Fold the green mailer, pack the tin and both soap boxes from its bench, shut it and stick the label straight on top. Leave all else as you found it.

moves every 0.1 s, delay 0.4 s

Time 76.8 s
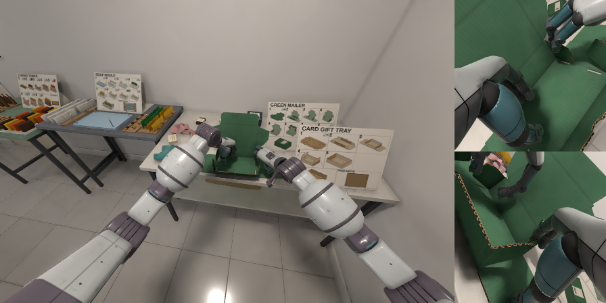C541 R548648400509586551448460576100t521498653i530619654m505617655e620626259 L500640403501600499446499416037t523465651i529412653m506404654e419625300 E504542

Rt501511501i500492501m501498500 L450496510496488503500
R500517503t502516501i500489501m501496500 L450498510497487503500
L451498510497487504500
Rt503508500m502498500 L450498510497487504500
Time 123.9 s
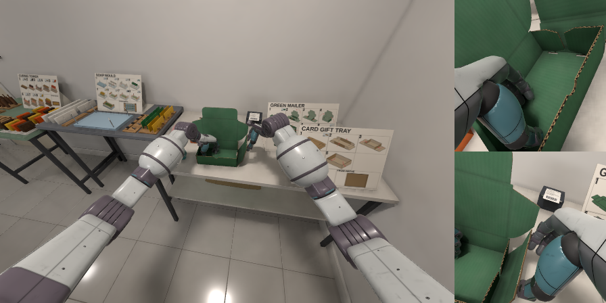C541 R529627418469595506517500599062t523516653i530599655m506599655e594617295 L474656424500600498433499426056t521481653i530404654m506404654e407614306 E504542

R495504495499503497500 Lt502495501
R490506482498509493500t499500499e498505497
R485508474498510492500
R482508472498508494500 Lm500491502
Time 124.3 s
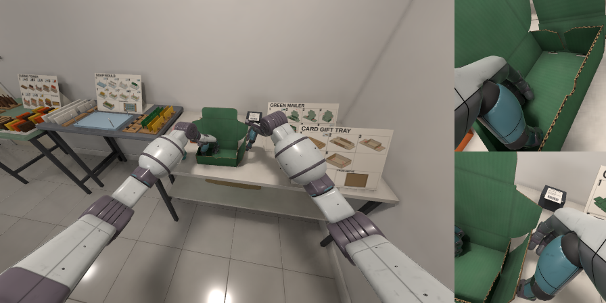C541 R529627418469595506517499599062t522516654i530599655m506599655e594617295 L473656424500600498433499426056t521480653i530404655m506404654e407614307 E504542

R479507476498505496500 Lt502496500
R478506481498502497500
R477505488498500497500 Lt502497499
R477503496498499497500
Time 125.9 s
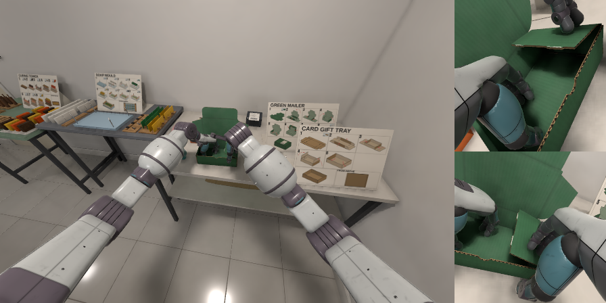C541 R505634401484598506531499595063t521516653i530600655m506599655e580624295 L473655424501600499433500426056t521480653i530404655m506404654e407614306 E504542

R503503530493484497500t500509500i500495500m500495500 Lt502497500i500499499
R501503531496483498500t500503500i500496500m500495500
R499504530499483498500t500502500
R495507527503484498500t500499500i500501500m500499500 Li500501501
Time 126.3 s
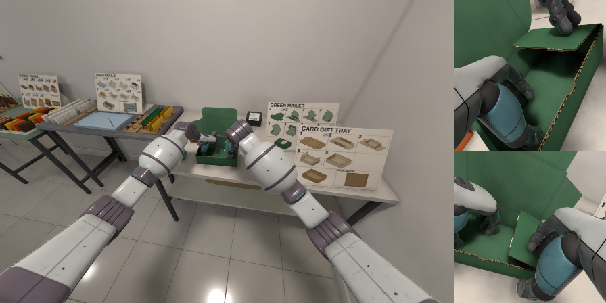C541 R505633405486599499521504598051t521522653i530593654m506594655e580618300 L473655424500600498433499426056t521480653i530404655m506403654e407614307 E504542

R489511523506485498500t501507499i500497500m500497499
R485515517506489498500t501515497i500492498m500495498e496497503
R482518510505494498500t501519496i500489498m500493498 Lt501497500
R484521506503497497500t499495501i500504501m500504502 Lm499492503
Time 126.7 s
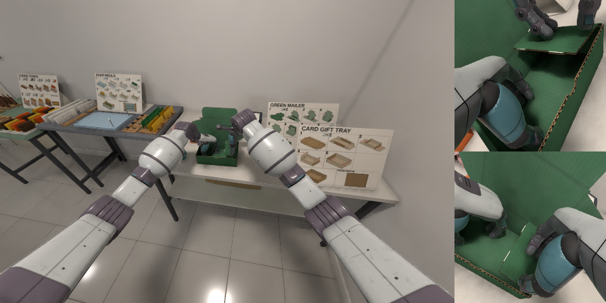C541 R506633416492599492496508600039t521527653i530586654m506587655e578610307 L473655424500600498433499426057t521480653i530403654m506403654e407614307 E504542

R488525503502499496500m500507503 Li500501500
R493520503501500497500m500508503
R497512503m500506502
Rt500497501m500501500 Li500501500
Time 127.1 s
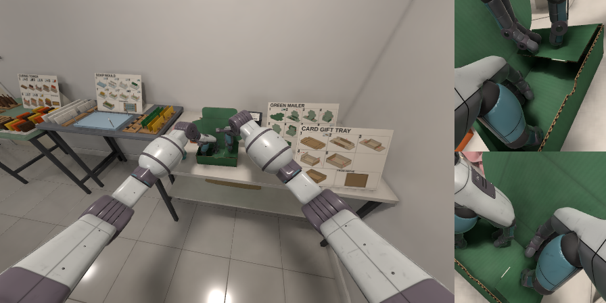C541 R499638421497600499482501598016t522543650i530577652m506581652e575610309 L473656424500600498433499426057t521480653i530403655m506403654e407614307 E504542

R500505503m500498499
Rt501497501
R503510502500501499500 Li500502500
R508517502500501498500
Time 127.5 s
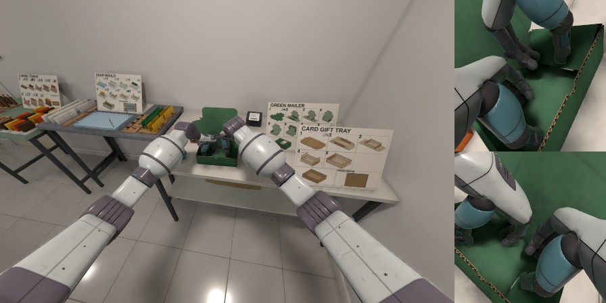C541 R497643422500600500482500598037t521530653i530586654m506590655e573611308 L473656424500600498433499426057t521480653i530404655m506404654e407614307 E504542

R512521501500500497500
R514519501501500495500t499498500
R513515501501500495500
R512511502501500495500
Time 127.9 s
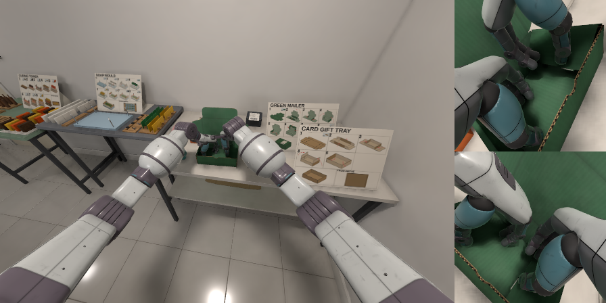C541 R498645422501600500482500598037t522530653i530586654m506587654e573612308 L473656424500600499433499426057t521480653i530404655m506404654e407614307 E504542

R512508502501500495500t498498500
R513505501500500495500
R515503502t495498500
R518501503500500498500t493496501m499498500
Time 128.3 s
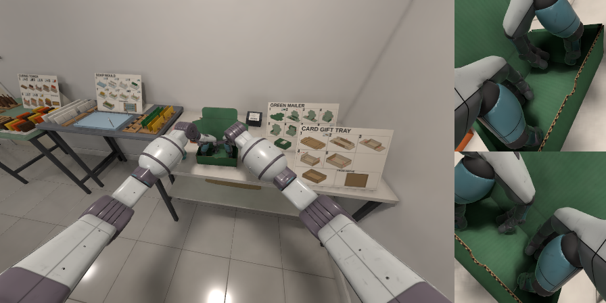C541 R504650421508600502482500598038t523529653i530586654m506587654e576613306 L473656424501600499433499426056t521480653i530404655m506404654e407614307 E504542

R517501502t492496500 Li500499500m499495503
Rt491495500m498496499 Lm499496502
R507503503499501498500t490495500m498495499 Lt499502501m499498502
Rt489495500m498494498 Lt498502501
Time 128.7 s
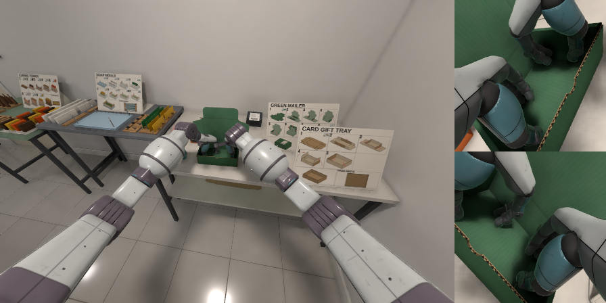C541 R507650420512599503482499598037t526531653i530586654m507590655e579613305 L474656424501600499433500426054t523478653i530405655m506401655e407614306 E504542

Rt489494500 Lt498503501m498499502
Rt489495500m499494498 L496525499t497504501m498500502
Rt489495500 L495528499m498500502
Rt488495500m500494498 L494530499t497505500m498501501
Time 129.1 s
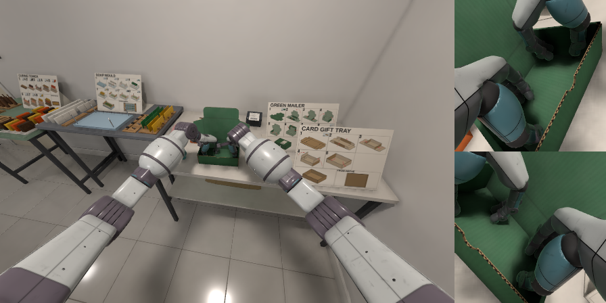C541 R509650420513599503482499598037t525530653i530586654m506590655e580613305 L474655424501600499433500426054t524477653i530404655m506400655e407614306 E504542

L493532499
Rt488494499 Lt496506500m499502501
L493532500
Rt488493499 Lt495506501m499503502
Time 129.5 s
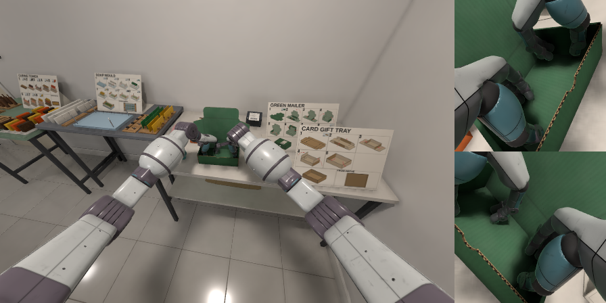C541 R509650420513599503482499598036t523530653i530586654m505587654e579613305 L474656424501600499433500426055t523477653i530404655m506401655e407614307 E504542

Rt487493499m500497500 Lt495506501m498503502
Lt494506501m498504502
R506503504m500498500 Lt494507501
R508503505t487493500e508496501 Lm498504501
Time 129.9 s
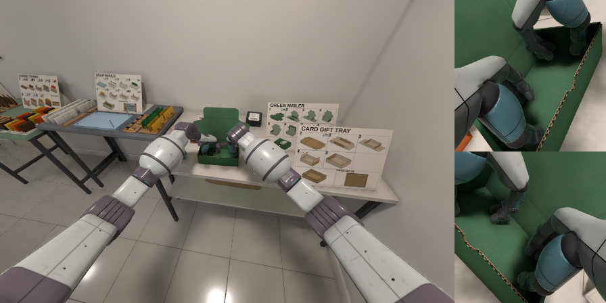C541 R509650420513599503483499598035t523530653i530586654m505586654e579613305 L474656424501600499433500426055t523478653i530404655m506401654e407614307 E504542

R510502505t486493500m501499500 Lt493507500
R512501505m501500500 Lm499504501
R513501505 Lt492508500
R514501505499498500500t484493499m500501500 L492532498t491509500
R514501505
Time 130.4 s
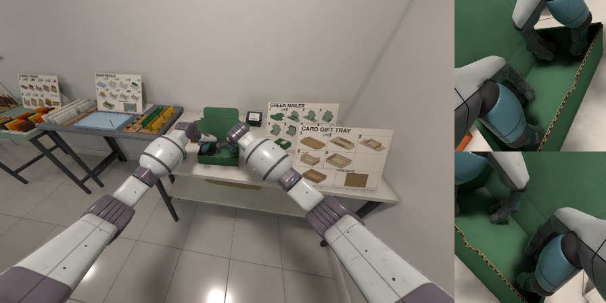C541 R510649420514599503483499599036t523529653i530586654m506585654e580612306 L474655424501600499433500426055t524478653i530404655m505403655e408614307 E504542

Rt482493498m499501500 Lt490510500m500504501
hold
Rt480493497 Lt489510500
Rm499501500 Lt488510500
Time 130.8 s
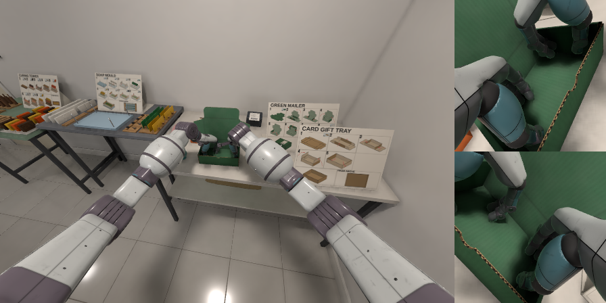C541 R511649420514599503483499599036t525529654i530586654m507586654e581612305 L475656424502600499433500426054t524478653i530404655m505404654e408614307 E504542

Rt479493497 Lt488511500
R511505505t478492497 Lt487511500
R511508505m499501500 Li500499500
R510510505t479492498 Lt486511500
R510512505499497500500t479492498m499502501 Lt486512500m500503501
Lt485512500
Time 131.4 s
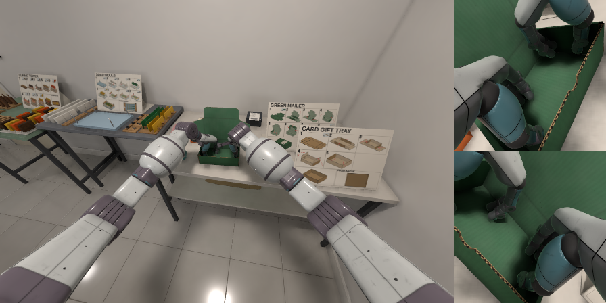C541 R511649420514599503483499599035t524531653i530586654m506586654e581612305 L475656424502600499433500425054t524479653i530404655m506404654e408614307 E504542

R512511504m500500501 Lt485513500m500503501
hold
Rm501499499 Lt484514499
R511511505t482492499
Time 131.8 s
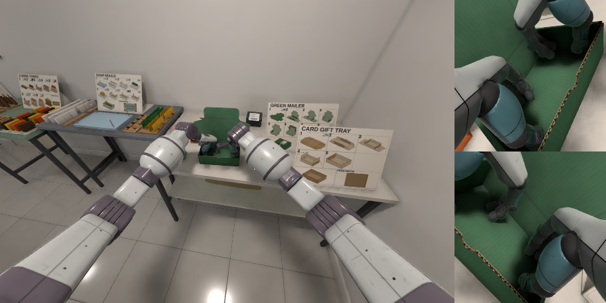C541 R511650421515599503483500599037t520529653i530586654m505587655e580612306 L475656425501600499434500425054t523478653i530404655m505404655e408614307 E504542

R508511505 Lt484515499
R504510505 Lt484515499m501503501
R500507505500497502500 Lt483515499
R498497506499498504500t485494498 Lt483515498
R498481506499498505500t488495499 Lt483515498
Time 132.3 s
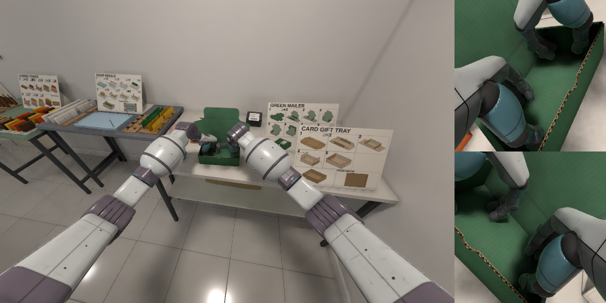C541 R510650421515599502483500599037t519529653i530586654m506587654e579612307 L474656424501600498434499425054t523478653i530404655m505404655e408614308 E504542

R499467505499499506500t491496499 Lt483515498m501501501
R502463503499502506500t494497499
R504469502499506506500t497499499e506492504 Lt496504500i500502500m500500501
R505483502499511505500t499500500e503497501 Lt501496500i500504500m500501500
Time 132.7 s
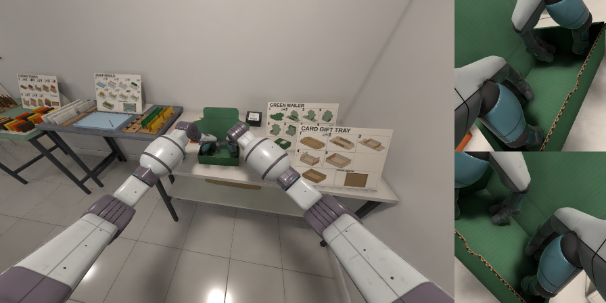C541 R508647421510599502482500598041t513525653i530586654m506587654e578611306 L474655424501600498434499425057t520482653i530404655m506406654e407614307 E504542

R504496501499514505500t508504501 Lt503490499i500508499m500502499
R503502501499515504500t511505501 Lt503487499i500510499m500504499
R503502501499516503500t510504500 Lt502489499i499511499m500503500
R504503501500516503500t505502500 Lt501492500i499510499m500501500
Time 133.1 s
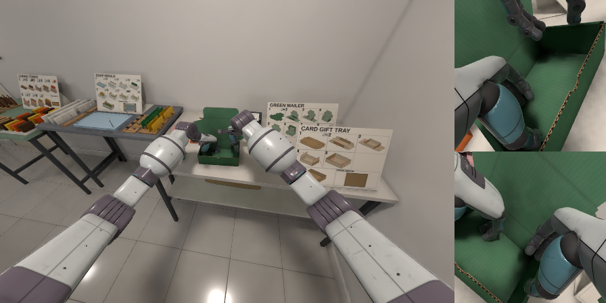C541 R509633421501600501492499600042t509524652i530586654m506587654e580609308 L474656425501600498434499425058t519482653i530403655m506405654e407614307 E504542

R504504501500514503500t502501500 Lt500495500i499508499m500499500
Lt500497501i499506500m500498501
R499505504499502500500 Lt500499501i499505500
Lt500500501i499504500m500497501
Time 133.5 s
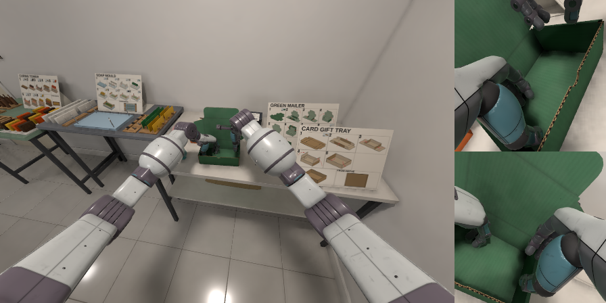C541 R511632420495600502516499599037t521529653i530586654m506587654e578612306 L473656424502600498433499426054t522479652i531402654m506408654e407614307 E504542

hold
Lt500501501i499503500
hold
R499506504 Lt500502501
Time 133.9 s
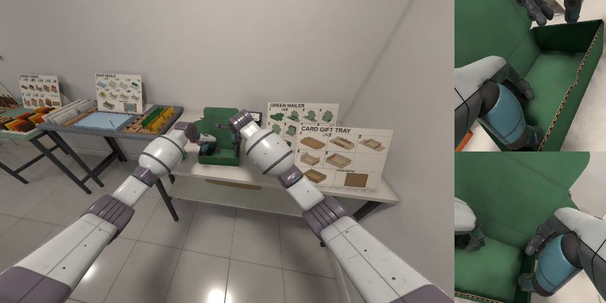C541 R511632419493600502522500597037t521529653i530586654m506587654e577613306 L473656424501600498433499426054t522479653i531402654m506408654e407614307 E504542

hold
R499506504 Li499502500m500496501
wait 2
R500505504
R501510503
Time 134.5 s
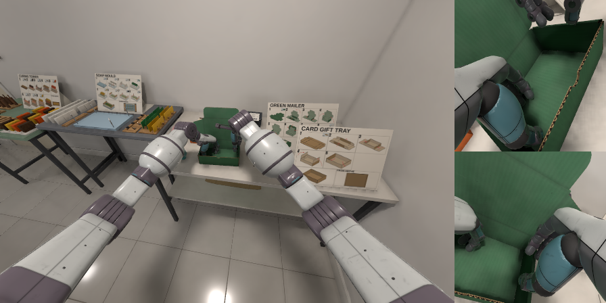C541 R511633419493600502522500597037t521529653i530586654m506587654e577613306 L473656424501600497433499426054t522479653i530402654m506408653e407614307 E504542

R501515502
R501513502 Lm500497501
R500507503500499500500
hold
hold
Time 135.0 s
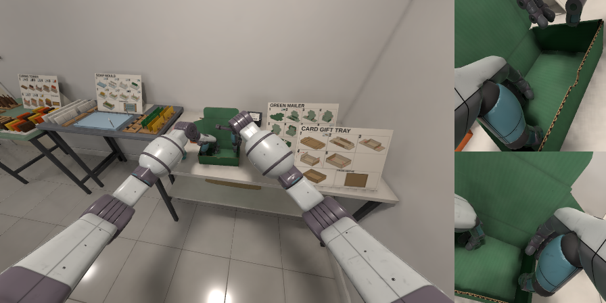C541 R512635419493600502522500597037t521529653i530586654m506587654e577614305 L473656424501600497433499426054t522479653i530402654m506407653e407614307 E504542

R499506504
R499509504
R499511504
R499513504m500501501
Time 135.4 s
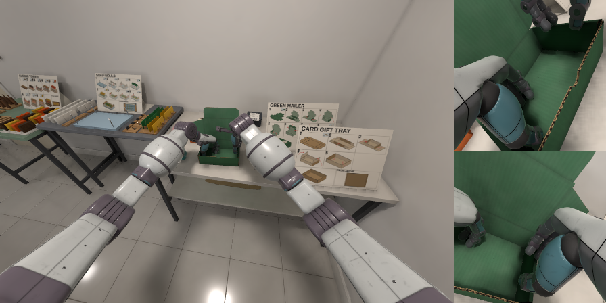C541 R512636418493600502521499598037t521529653i530586654m506587654e578615304 L473656424501600497433499426054t522479653i530402654m506407653e407614307 E504542

R499515503
R500517503m500502502
R500518503m500502503
R500519503m499503504
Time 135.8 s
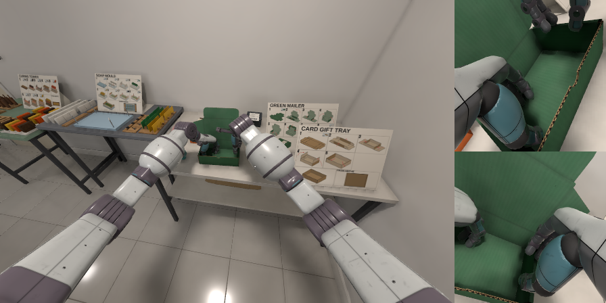C541 R512636419493600503521498598036t521529653i530586654m506585653e578615304 L473656425501600497433499426054t522479653i530402654m506407653e407614308 E504542

Rm499504504
Rm499505505
Rm499506505
Rm500507506
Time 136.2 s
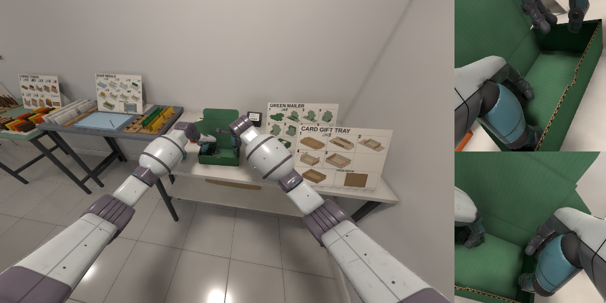C541 R512637420494600505521497598036t521529653i530586654m506584652e578616304 L473656425501600498433499426054t522478653i530402654m506407654e407614308 E504542

hold
R502509502497500501500m500508506
R508490502500498501500
R518480502505496502500m499508504
R528482502510493503500m500500499
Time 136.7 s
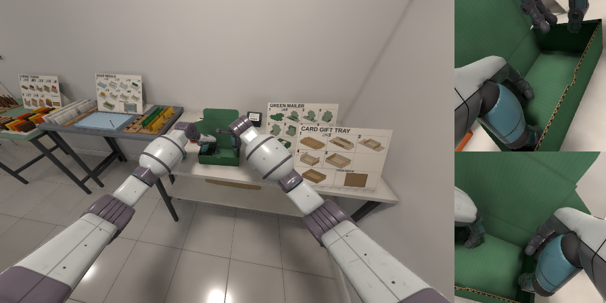C541 R512637420494600505521496598036t521529653i530586654m506584653e578616304 L473656425501600498433499426054t522478653i530401654m506407654e407614308 E504542

R534494500513491502500m500496496e544508473
R536500500515491502500m500495496e547509467
R536503506515491502500e541506468
R535504517514492502500e533502476
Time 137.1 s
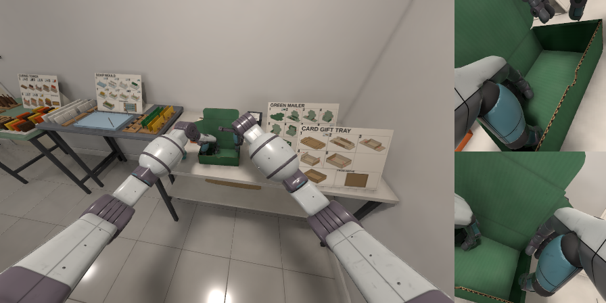C541 R517629418493599511517491598040t521529653i530586654m506592659e587616299 L473656424501600497433499426054t522479653i531402654m506407653e407614307 E504542

R529505531510494502500
R519508545
R502507546
R482507531500500500500
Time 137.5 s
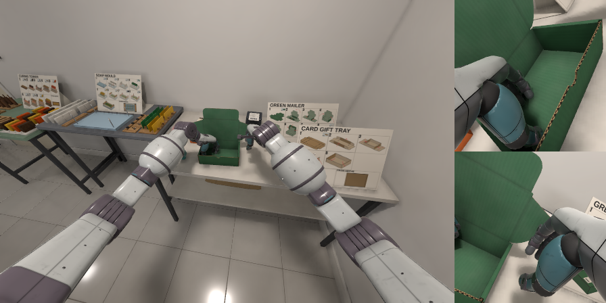C541 R532627420488594531504469595037t521529653i530586654m506587654e604619288 L473656424501600497433499426054t522479653i530402654m506407653e407614308 E504542

R477506515
R487504507
hold
Li499503500
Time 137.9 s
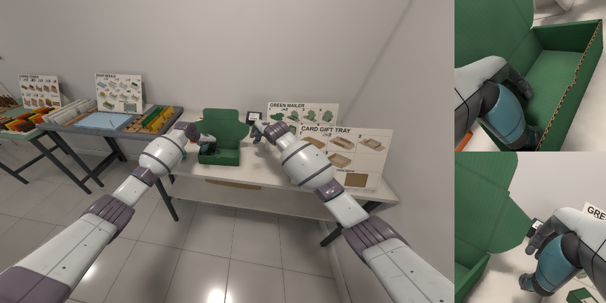C541 R537628435485592536501463593037t521529653i530586654m506587654e599615294 L473656424501600497433499426054t522479653i530403654m506407653e407614307 E504542

R499506504 Lt500501500
hold
hold
R499506504i501501500
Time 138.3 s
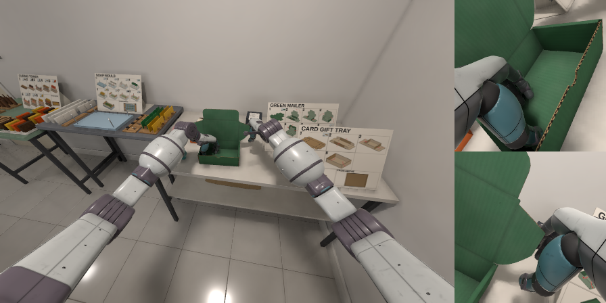C541 R533628437486592537501463593037t521529653i530586654m506587654e597615296 L473656424501600497433499426054t522479653i530402654m506407653e407614307 E504542

hold
Lt500500501
hold
hold
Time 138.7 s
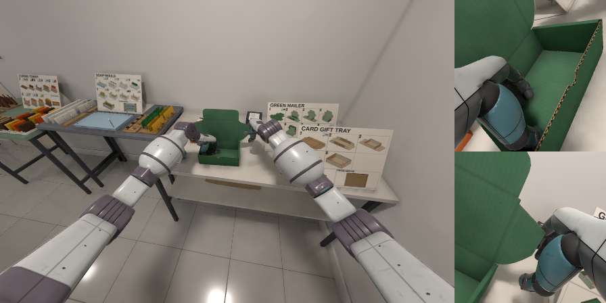C541 R532628437485592537501463593037t521529653i530587654m506587654e597615296 L473656424501600498433499426054t522479652i530403654m506407653e407614307 E504542

R496505490i499499500
R492505475e510510483
R486505471e508512482
R480505475502500500500e500514485
R471508482507501500500i500498500
R466509489511501500500
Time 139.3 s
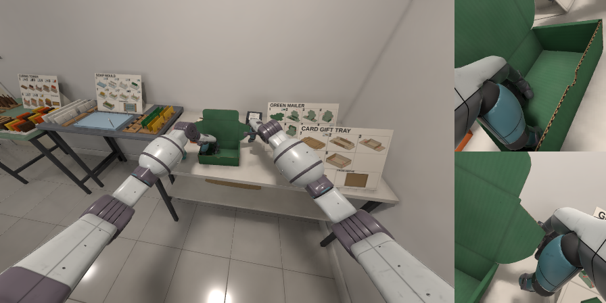C541 R531628432485592537501463593038t521529653i530587654m506587654e599618292 L473656424501600498433499426054t522479652i530403654m506407653e407614307 E504542

R463509498513501500500i501498500
R463510508514502500500
R466510517514502500500i501498500
R471510525514501500500i501499500e463513498
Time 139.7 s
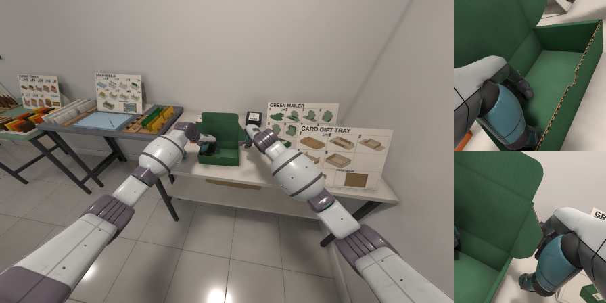C541 R522629422485589544503456590038t521529653i529588655m506587654e595626284 L473656424501600498433499426054t522479652i530403654m506407653e407614307 E504542

R479509532513501500500e464508503
R485510533511501500500i501501500e465506504
R491509522507501500500i500502500e477504503
Re491502501
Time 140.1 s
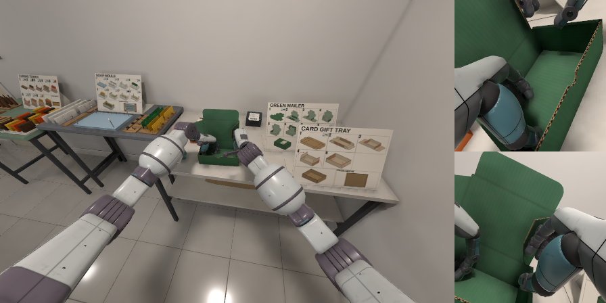C541 R509630425486578562506439579036t521529653i530585655m506587654e579634282 L473656424501600498433499426054t522479652i530402654m506407653e407614307 E504542

R499505505
hold
R499504505498499500500t500499500i500502500m501503501
R499502500494497498500t500495500i500505500m501508501
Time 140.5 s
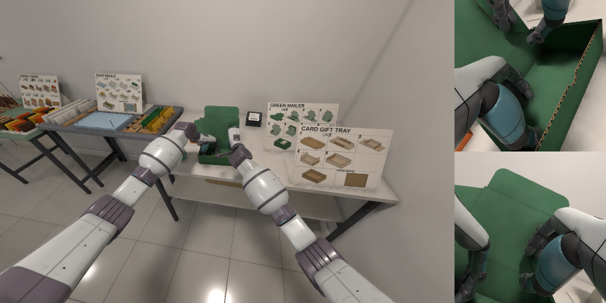C541 R504631435487568572507428570036t521529653i530586655m505586654e570636283 L473656424501600498433499426054t522479652i530402654m506407653e407614307 E504542

R500500494488494496500t500492500i500508500m501512501
R500499491485492496500m500512500
R500499491484491496500m500509500
R499502492484490495500
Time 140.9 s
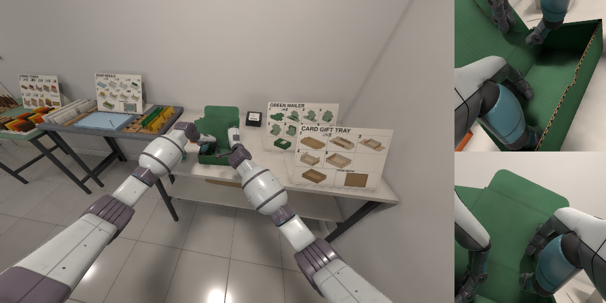C541 R503631434487569571506429570038t521528653i530587655m506587654e572635284 L473656424501600498433499426054t522479652i530402654m506407653e407614307 E504542

R498503495484490495500m500502500
R498504497484490495500m500499500
R498505499484490494500e516468524
R499507501485490493500m499498500e512468523
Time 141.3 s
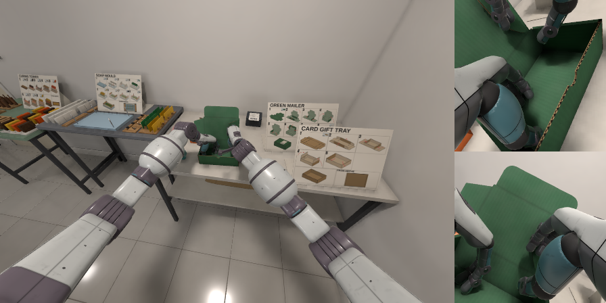C541 R503630428485582554494444583055t521521653i530594655m506599655e586625291 L473656424501600498433499426054t522479652i530402654m506407653e407614307 E504542

R499507502485490494500m499498500
R498508502485490494500m500497500
R498509503485490494500m500498500
R498510503486490493500m500498500
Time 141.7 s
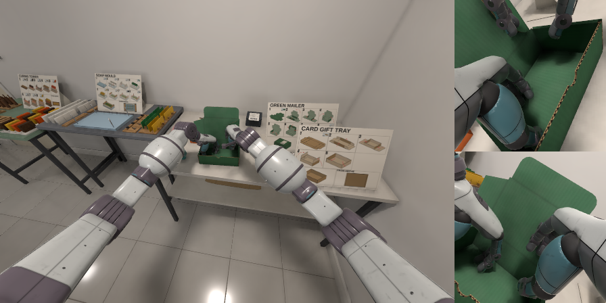C541 R502631424487593534477464590055t521521653i530595655m506598654e592612301 L473656424501600498433499426054t522479652i530402654m506407653e407614307 E504542

R498513503486490493500
R498523503488491495500
R499534503491492497500
R499545503495495498500
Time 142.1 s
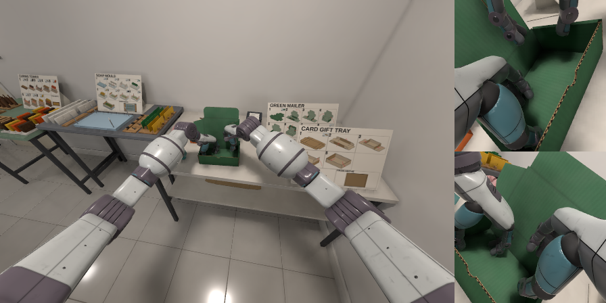C541 R502633423493599513462485591054t521521653i530595655m506595654e591602309 L473656424501600498433499426054t522479652i530402654m506407653e407614307 E504542

R500549504498497499500e493511496
R501536503
R500515504
hold
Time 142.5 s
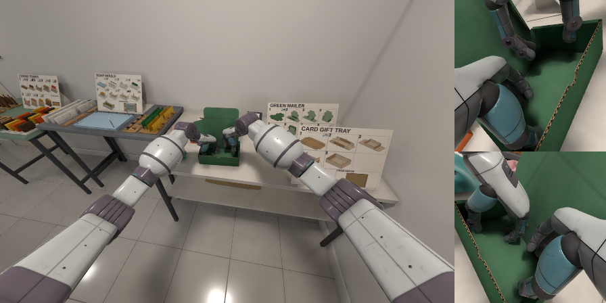C541 R502643421499600499449501586053t521521653i530595655m505594654e586601312 L473656424501600498433499426054t522479652i530402654m506407653e407614307 E504542

hold
hold
hold
R500504503
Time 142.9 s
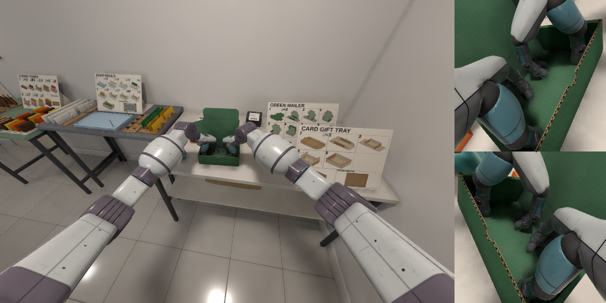C541 R502654421500600498448501585053t521521653i530594654m505594654e585603311 L473656424501600498433499426054t522479652i530402654m506407653e407614307 E504542

R500503503
hold
hold
hold
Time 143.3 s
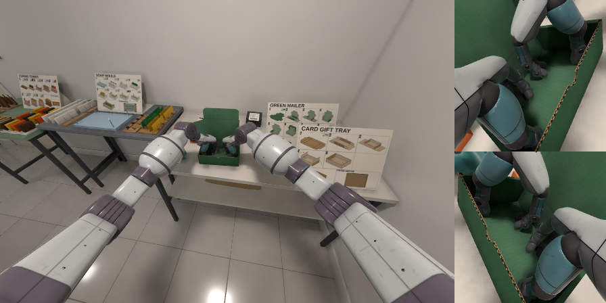C541 R502654421500600498448501585053t521521653i530594654m505594654e585603311 L473656424501600498433499426054t522479652i530402654m506407653e407614307 E504542

R500508504
R500513504
R499517503
R500518502m500502500
R500518502
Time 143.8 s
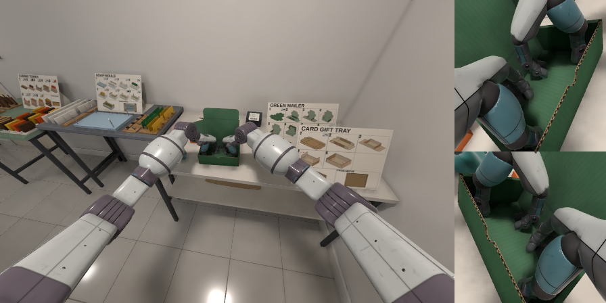C541 R502653421500600498448501585053t521521653i530594655m505594654e585603311 L473656424501600498433499426054t522479652i530402654m506407653e407614307 E504542

Rt501501500m501502501 L497532499t500500501
R500519503i500502501m501502501 L497533499i500505501m500499501
hold
R500519502 Lt500500501i500505500
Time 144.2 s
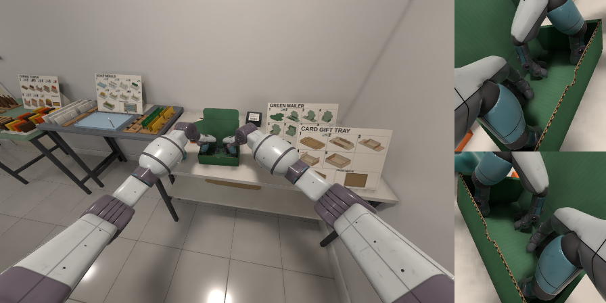C541 R502654422499600499448500585052t521521653i530593654m506594654e585604311 L473656425501600498433499426054t521478652i530402654m506406654e407614308 E504542

Ri499503501
Rm500502501 Lt500501500i500504499m500499500
Ri500504501 L498523499499499501500t500496500i500508499m500503500
Rt502502501i500504501m500502501 L499501498499496501500t501486498i499515498m500506499
L501477497499494501500t503476496i499522497m501510498
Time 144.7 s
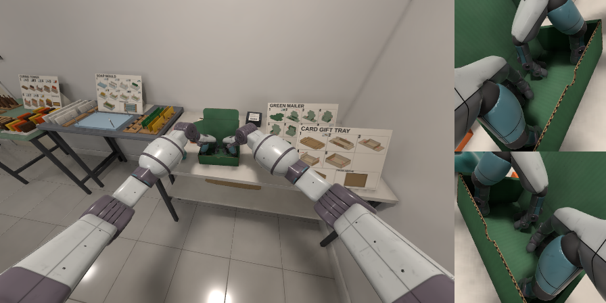C541 R502654422498600500448499585052t521521653i530593654m506594654e585604311 L473656425501600498433500426054t521478653i530402655m506406654e407614308 E504542

R501518501i500506501 L503454499500494500500t503476495i500518497m501511498
R501517500t502505500i500508501m499504501 L501448500501493499500t501482496i500513498m500510499
R501516500i500509501 L497462500501494499500t498514504i500491503m499496502
Rt502505500m499504502 L496484501500497499500i500487504m499494503
